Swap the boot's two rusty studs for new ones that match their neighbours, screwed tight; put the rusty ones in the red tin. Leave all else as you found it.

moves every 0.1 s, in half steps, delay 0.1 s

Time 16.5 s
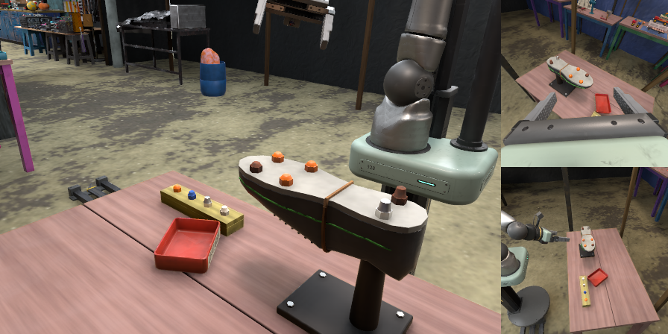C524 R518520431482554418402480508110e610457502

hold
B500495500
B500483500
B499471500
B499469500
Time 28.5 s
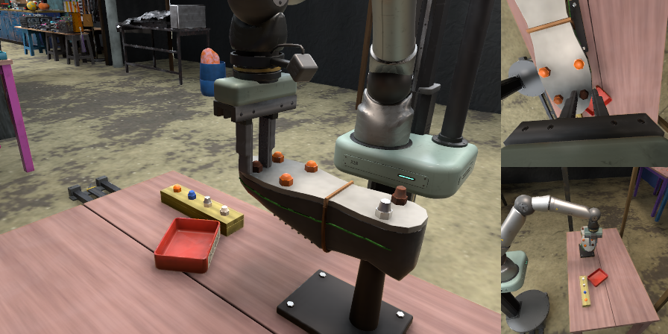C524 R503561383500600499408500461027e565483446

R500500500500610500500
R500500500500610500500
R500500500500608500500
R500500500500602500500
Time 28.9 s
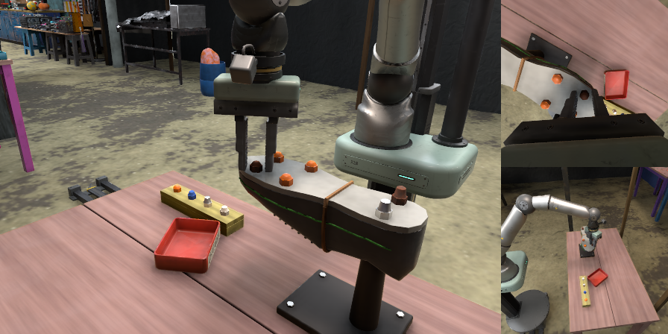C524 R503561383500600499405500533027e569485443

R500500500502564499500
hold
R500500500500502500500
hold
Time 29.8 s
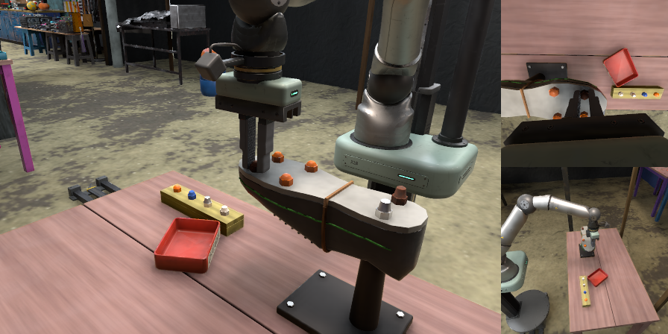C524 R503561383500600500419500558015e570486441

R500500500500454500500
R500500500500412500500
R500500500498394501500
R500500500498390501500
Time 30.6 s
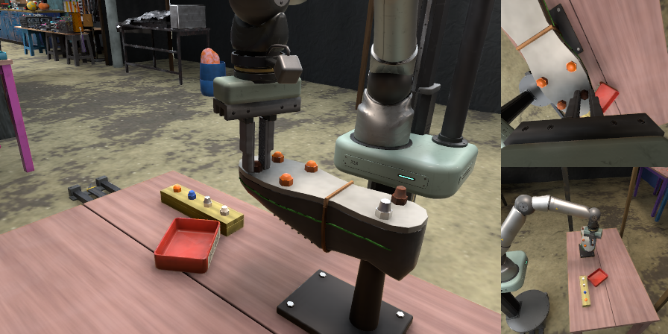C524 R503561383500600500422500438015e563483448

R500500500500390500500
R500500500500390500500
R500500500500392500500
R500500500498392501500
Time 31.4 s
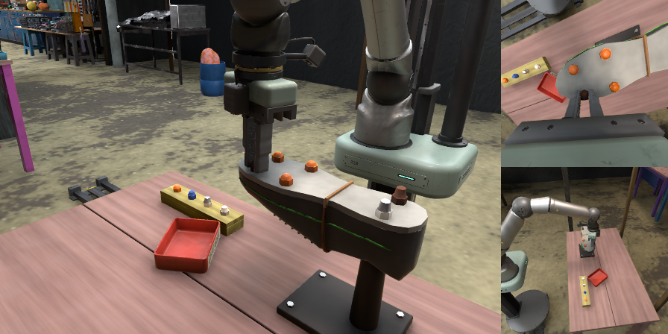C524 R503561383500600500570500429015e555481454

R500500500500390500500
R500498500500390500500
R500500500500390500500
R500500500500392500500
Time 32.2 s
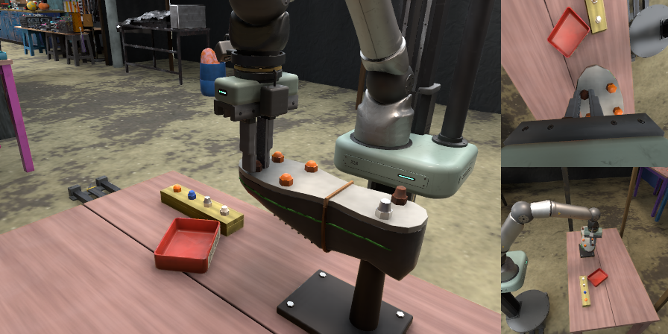C524 R503561383500600500555500583015e546482460

R500500500500390500500
R500500500500390500500
R500500500500390500500
R500500500500390500500
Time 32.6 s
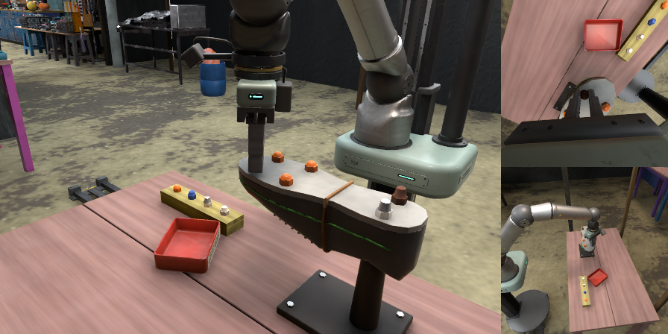C524 R503561383500600500475500597015e541484463

R500500500500392500500
R500500500500398500500
R500498500500436500500
Re502498499
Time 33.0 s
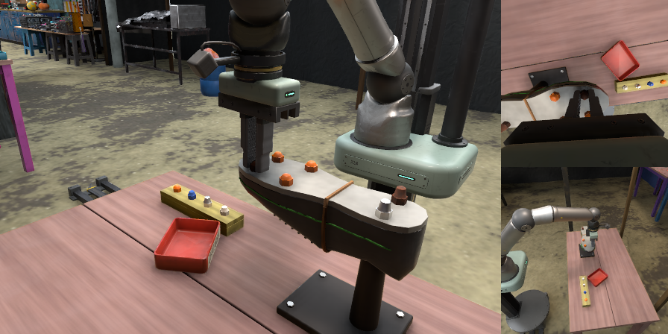C524 R503561383500600500421500561015e537486465

hold
hold
R500500500500500500512
hold
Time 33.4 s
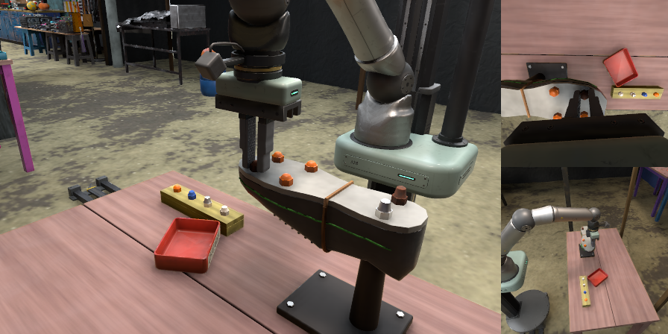C524 R503561383500600500419500558015e538485465

hold
hold
R500500500500508500500
R500500500500546500500
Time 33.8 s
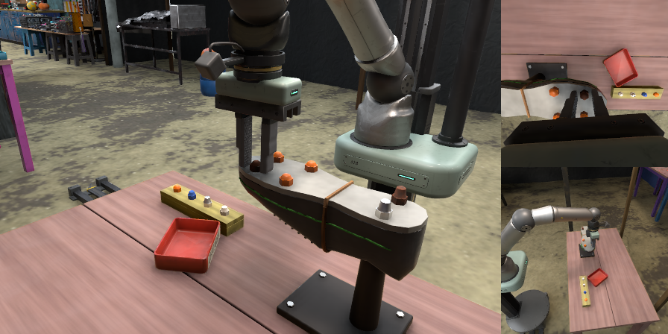C524 R503561383500600500420500560027e538485465

R500500500500588500500
R502502499500606500500
R500502500500608500500
R500500500500610500500
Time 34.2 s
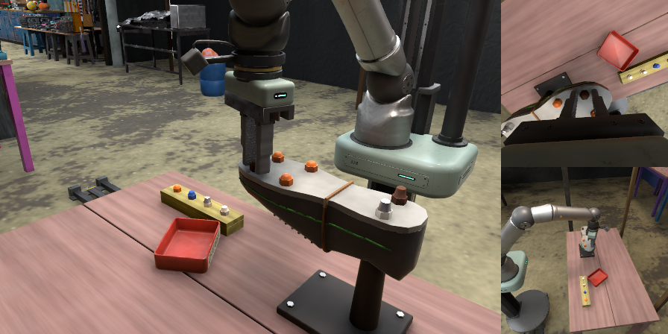C524 R503561383500600500471501596027e542483462

R500500500500610500500
R500500500500610500500
R500500500500608500500
R500498500500608500500
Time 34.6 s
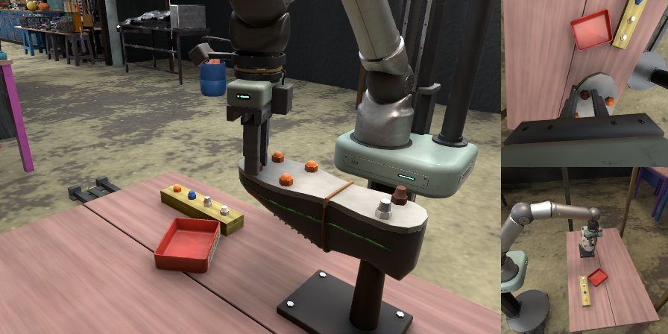C524 R503561383500600499552501585027e547482459

R500500500499610498500
R500500500499610498500
R500500500502610499500
R500500500502610499500
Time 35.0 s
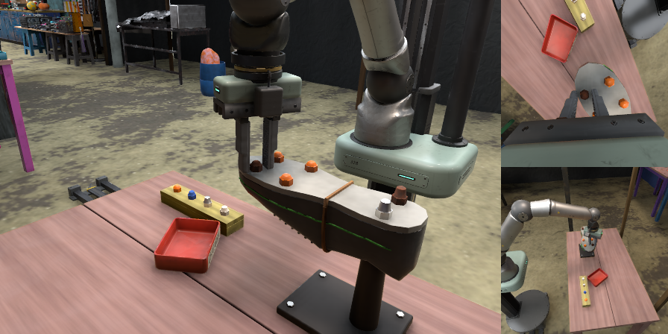C524 R503561383500600500600500508027e552481457

R500500500500608500500
R500500500500608500500
R500500500500610500500
R500500500500610500500
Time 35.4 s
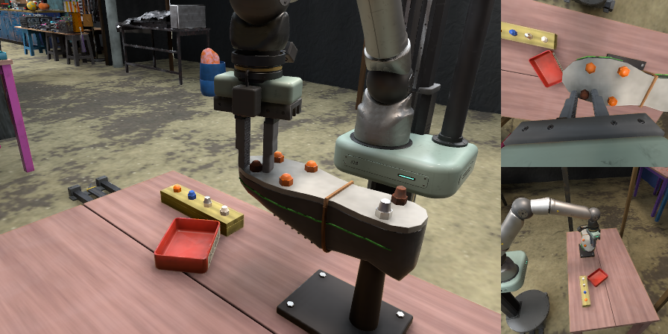C524 R503561383500600500580500440027e556481454

R500500500500610500500
R500502500499610498500
R500500500499608498500
R500500500500608500500
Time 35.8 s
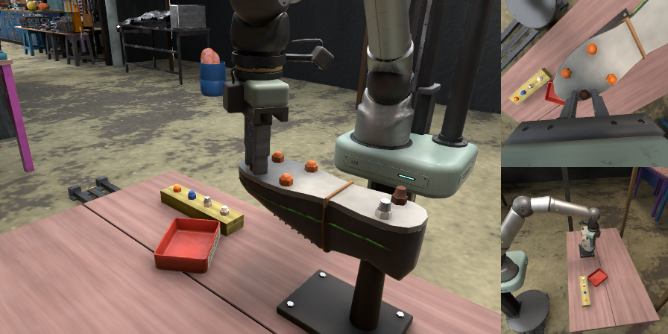C524 R503561383500600499508499400027e560482451

R500500500500610500500
R500500500500610500500
R500500500500610500500
R500500500500610500500
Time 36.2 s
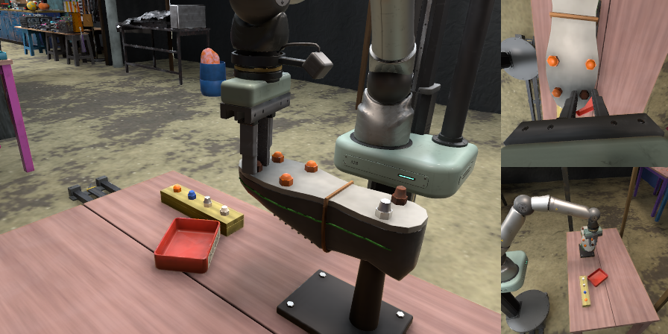C524 R503561383500600499424500435027e564483447

R500500500499610498500
R500500500499608498500
R500500500502608499500
R500500500502610499500
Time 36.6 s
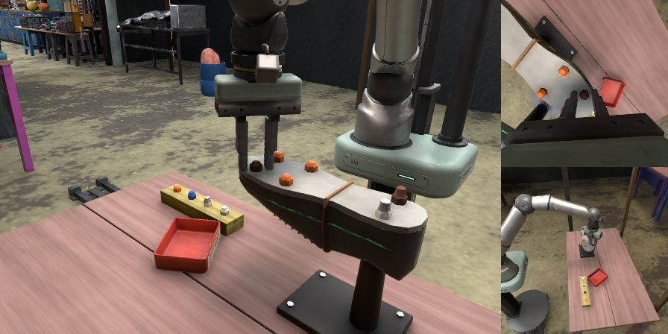C524 R503561383500600500401500512027e568484444

R500500500500602500500
R500500500500564500500
R500500500
hold
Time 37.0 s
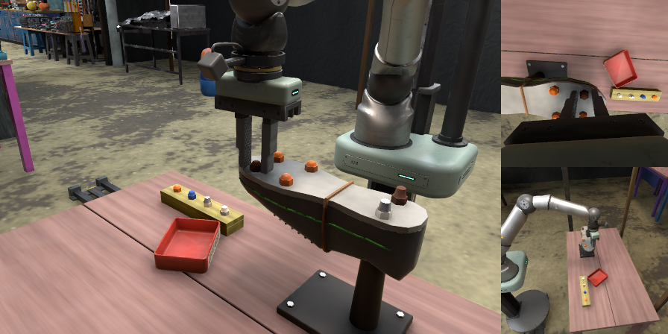C524 R503561383500600500418501558027e570486441

hold
R500500500500500500473
hold
hold
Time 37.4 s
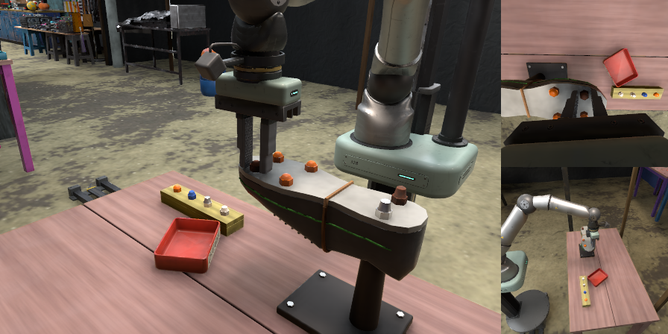C524 R503561383500600500419501558015e570486441

hold
R500500500500492500500
R500500500500454500500
R500500500500412500500
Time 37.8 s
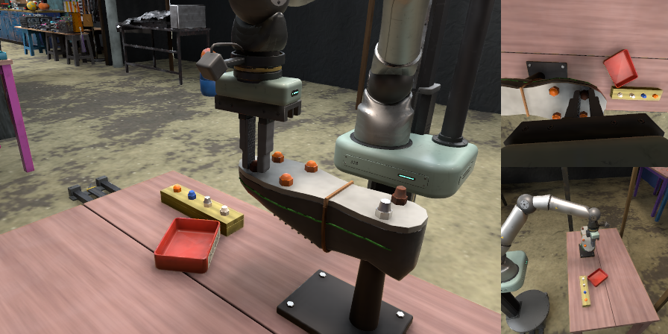C524 R503561383500600500407500536015e569485442

R500500500500394500500
R500500500498390501500
R500500500498390501500
R500500500500390500500
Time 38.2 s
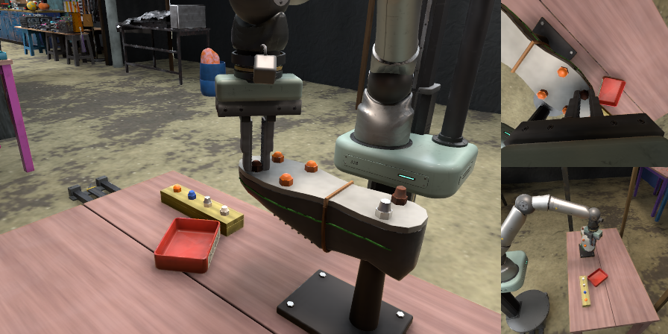C524 R503561383500600499406500465015e565483446

R500500500500390500500
R500500500500390500500
R500500500500390500500
R500500500500390500500
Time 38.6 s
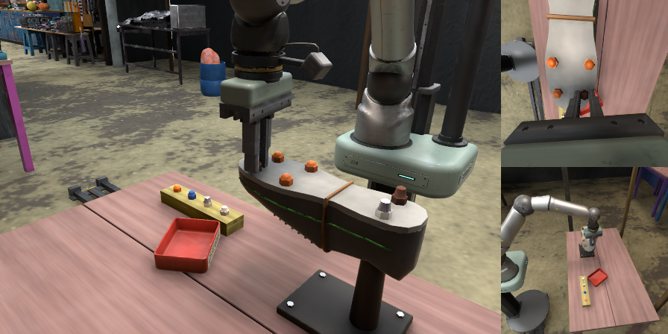C524 R503561383500600500474500404015e561482449

R500500500498392501500
R500500500498392501500
R500500500500390500500
R500500500500390500500
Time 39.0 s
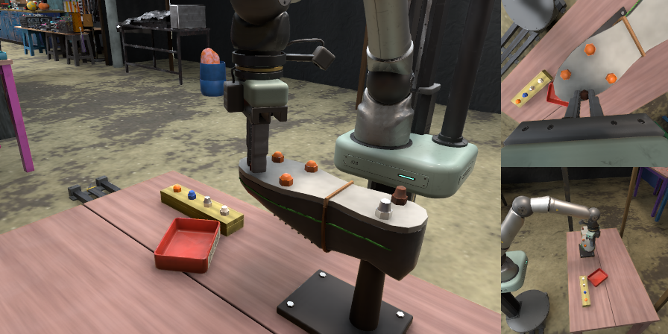C524 R503561383500600500545500410015e557481453

R500500500500390500500
R500500500500390500500
R500500500500390500500
R500500500500390500500
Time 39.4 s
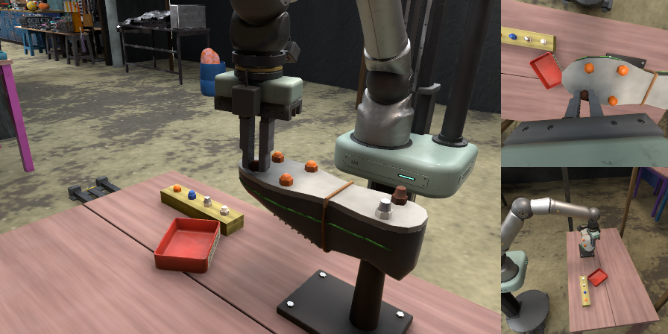C524 R503561383500600500596500473015e553481456

R500500500500390500500
R500500500500390500500
R500500500500392500500
R500500500500392500500
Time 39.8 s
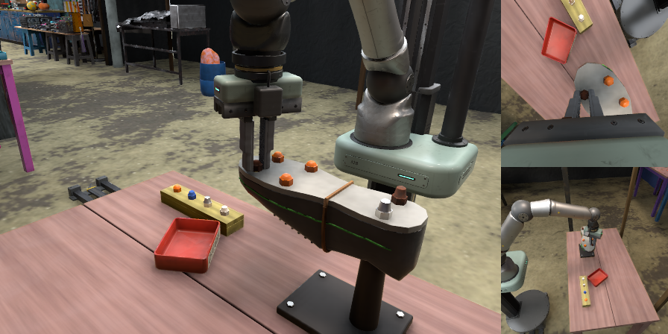C524 R503561383500600500584500554015e549482459

R500500500499390498500
R500498500500390500500
R500498500500390500500
R500498500500390500500
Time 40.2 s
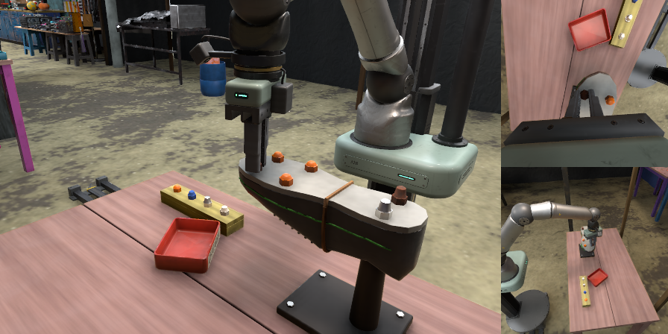C524 R503561383500600500516500599015e544483461

R500496500500390500500
R500496500500390500500
R500496500500390500500
R500494500498398501500
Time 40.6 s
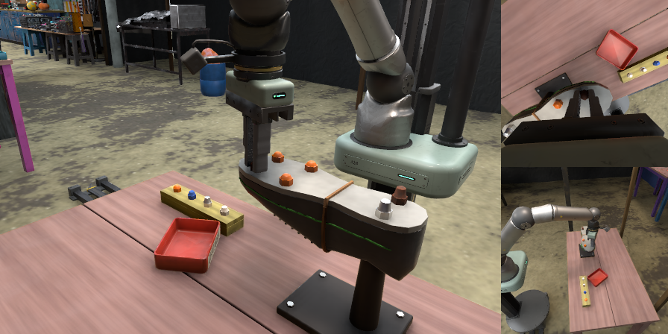C524 R503561383500600500437500578015e539485464

R500494500500438500500
R500494500500480500500
hold
hold
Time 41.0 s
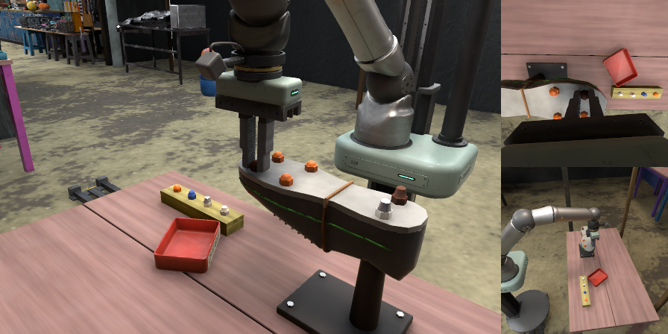C524 R503561383500600500418500558015e538486465

R500494500500500500512
hold
hold
hold
